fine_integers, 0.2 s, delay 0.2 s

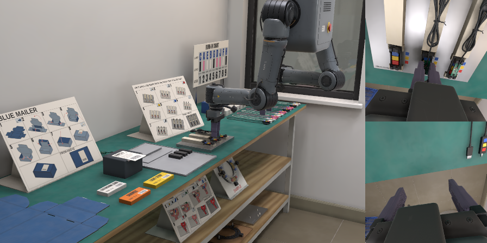R 250 -301 911, 0 0 -100, 0 -100 0, 94. L 372 62 853, 0 0 -100, -1 -100 0, 12. Base. Camera -551 2058 1476, 47 -85 -25, -87 -49 1
25043,-30054,91137,31406,0,-1,9400,37244,6245,85286,-31405,154,-14,1155,0,0,0

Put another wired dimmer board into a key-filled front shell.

25002,-30020,91144,31415,-7,-3,9400,37277,6265,85128,-31434,163,-23,667,4,0,1
